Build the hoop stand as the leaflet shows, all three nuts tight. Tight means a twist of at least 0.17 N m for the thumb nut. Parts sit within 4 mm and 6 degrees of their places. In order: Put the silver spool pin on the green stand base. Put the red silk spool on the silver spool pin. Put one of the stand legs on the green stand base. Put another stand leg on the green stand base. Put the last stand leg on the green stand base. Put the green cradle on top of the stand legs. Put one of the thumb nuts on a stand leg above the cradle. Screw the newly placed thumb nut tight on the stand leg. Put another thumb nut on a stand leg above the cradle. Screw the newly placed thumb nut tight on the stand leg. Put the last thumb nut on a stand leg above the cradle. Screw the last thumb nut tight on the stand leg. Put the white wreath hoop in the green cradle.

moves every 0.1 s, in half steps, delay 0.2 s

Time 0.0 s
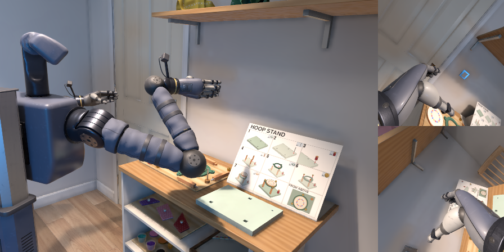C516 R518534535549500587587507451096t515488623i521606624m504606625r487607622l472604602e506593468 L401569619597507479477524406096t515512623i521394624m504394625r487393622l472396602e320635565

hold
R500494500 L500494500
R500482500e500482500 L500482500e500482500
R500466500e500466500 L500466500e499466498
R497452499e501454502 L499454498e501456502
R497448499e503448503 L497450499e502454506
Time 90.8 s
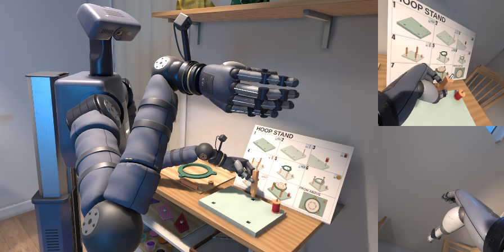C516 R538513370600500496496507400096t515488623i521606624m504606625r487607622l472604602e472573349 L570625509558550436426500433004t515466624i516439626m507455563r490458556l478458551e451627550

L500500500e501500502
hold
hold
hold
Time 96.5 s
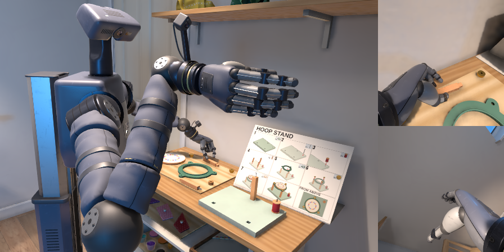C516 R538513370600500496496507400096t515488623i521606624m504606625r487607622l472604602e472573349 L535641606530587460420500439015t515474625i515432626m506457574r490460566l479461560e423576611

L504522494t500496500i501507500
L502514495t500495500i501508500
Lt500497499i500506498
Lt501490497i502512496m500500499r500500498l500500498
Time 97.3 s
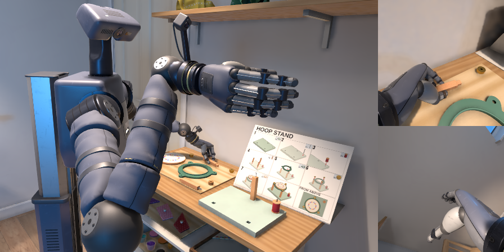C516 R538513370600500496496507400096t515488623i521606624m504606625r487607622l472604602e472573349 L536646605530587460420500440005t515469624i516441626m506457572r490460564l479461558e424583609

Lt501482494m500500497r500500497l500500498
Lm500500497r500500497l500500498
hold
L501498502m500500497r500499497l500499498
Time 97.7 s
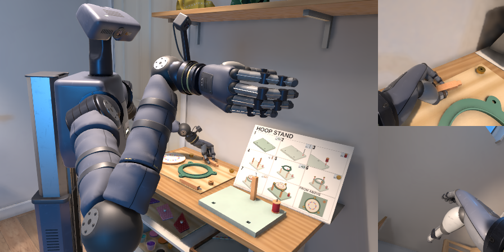C516 R538513370600500496496507400096t515488623i521606624m504606625r487607622l472604602e472573349 L536646605530587460420500440005t515469624i517442626m506457568r490460560l479461554e425583609

L500492500
L500482496502502499500t502482494m500500497l500499498
L499472487504504500500
L499466468513508499500m500499498r499499499l500499499
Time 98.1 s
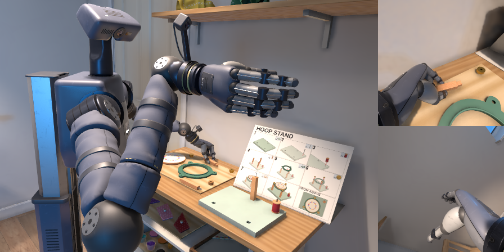C516 R538513370600500496496507400096t515488623i521606624m504606625r487607622l472604602e472573349 L536645605530587461420500440004t514469624i517441626m506456565r490459557l479460552e424582609

L498464449523516497500
L496464424533522497500
L495464406540526496500t503482494r500498499
L495468400542530496500
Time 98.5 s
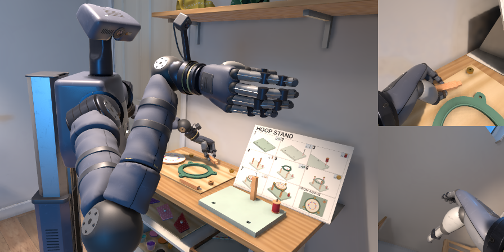C516 R538513370600500496496507400096t515488623i521606624m504606625r487607622l472604602e472573349 L535638596528591470415509448005t514469624i517441626m506455563r490459557l478459551e423581609

L494472398544530497500
L494476398544530497500
L494478398543530495500
L494482398543530495500
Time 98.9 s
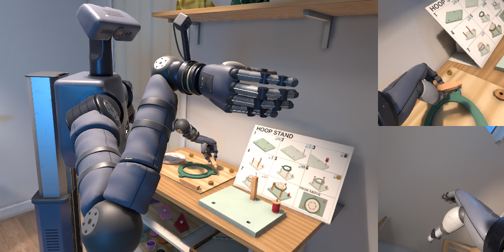C516 R538513370600500496496507400096t515488623i521606624m504606625r487607622l472604602e472573349 L534632575527596495407524473005t515469624i517441626m506455563r490457556l478459551e424587606

L492482397544532497500
L492484397544532497500
L492488399544530497500t504482494
L492490399542530497500e556546448
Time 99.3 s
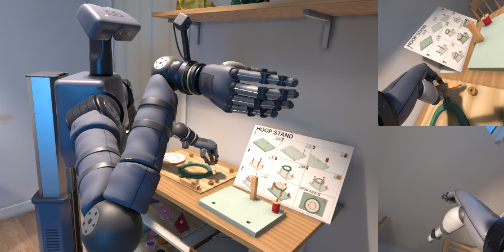C516 R538513370600500496496507400096t515488623i521606624m504606625r487607622l472604602e472573349 L533627554532593521405531505005t515469624i517441626m506455563r490457556l478459551e432598600

L492492399542530496500e557542446
L492496399543530495500e555540440
L491498400544530497500
L491500400542530497500
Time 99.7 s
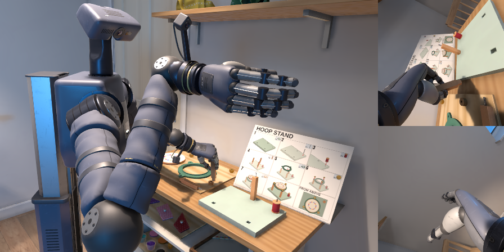C516 R538513370600500496496507400096t515488623i521606624m504606625r487607622l472604602e472573349 L531625532542581542411527536005t516469624i517441626m506455563r490457556l478459551e445609588

L491504402542530497500
L492510408542530496500
L491514417538528497500
L492520434530520498500e530508457
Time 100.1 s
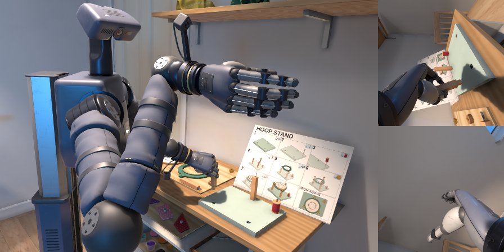C516 R538513370600500496496507400096t515488623i521606624m504606625r487607622l472604602e472573349 L530625508557560556425511565005t516469624i517441626m506455563r490457556l478459551e458618570

L496522454519514499500
L499520477510508498500
L499516492
L497510499
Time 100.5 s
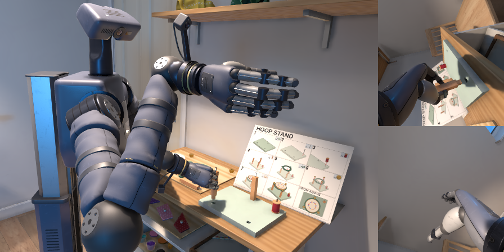C516 R538513370600500496496507400096t515488623i521606624m504606625r487607622l472604602e472573349 L529628498564550559432500574005t516469624i517441626m506455563r490457556l478459551e462619563

hold
hold
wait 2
L501500502
L502502506502502499500
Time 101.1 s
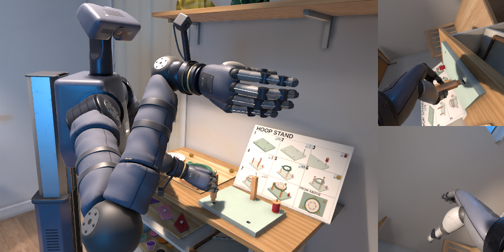C516 R538513370600500496496507400096t515488623i521606624m504606625r487607622l472604602e472573349 L529630498564550558433500574005t516469624i517441626m506455563r490457556l478459551e461619563

L504506505
L503510503
L501510502
L498510501
